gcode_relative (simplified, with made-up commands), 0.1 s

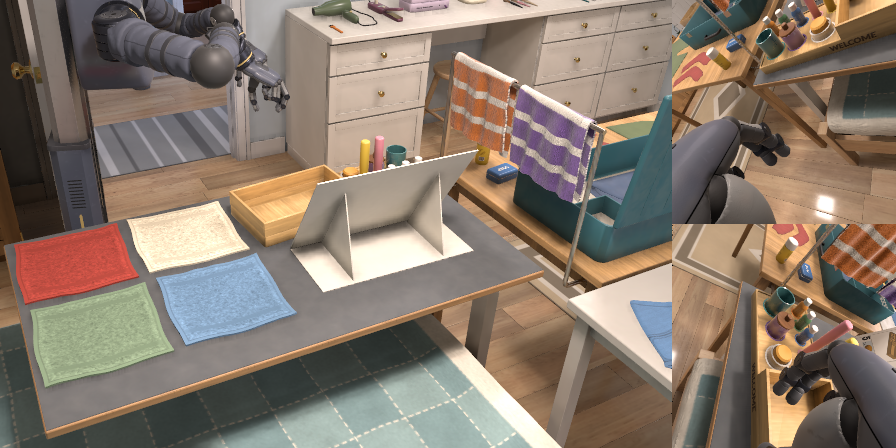R 430 -170 243, 0 0 -100, 100 -8 0, 42, tips 15 18 125, 23 75 125, 6 75 125, -10 40 66, -22 39 59. L 419 130 187, 0 0 -100, -83 56 0, 78, tips 15 0 124, 24 -93 126, 6 -93 125, -10 -40 66, -21 -39 59. Base. Camera 228 -1966 1004, 19 83 -53, 98 -20 3

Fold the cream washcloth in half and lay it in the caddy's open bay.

T1 G91 G1 X0.0 Y0.0 Z0.0 A0.0 B0.0 C0.0 S42.8
T2 G91 G1 X0.4 Y-0.5 Z0.5
M100 (base) 0.1 0.0 -3.2
